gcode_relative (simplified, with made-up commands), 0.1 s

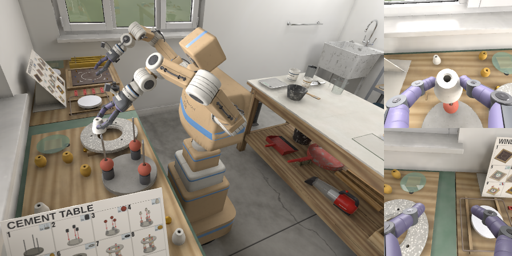R 509 -380 1105, 77 1 -64, 1 -100 0, 70, tips 0 -43 146, 0 43 146. L 558 155 1121, 77 1 -64, 1 -100 0, 32, tips 0 24 145, 0 -24 146. Base. Camera 571 923 1634, -38 -72 -59, -91 41 8

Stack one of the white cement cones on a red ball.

T1 G91 G1 X0.6 Y0.5 Z-0.1
T2 G91 G1 X-0.1 Y0.0 Z-6.1 A0.0 B0.0 C0.0 S16.9
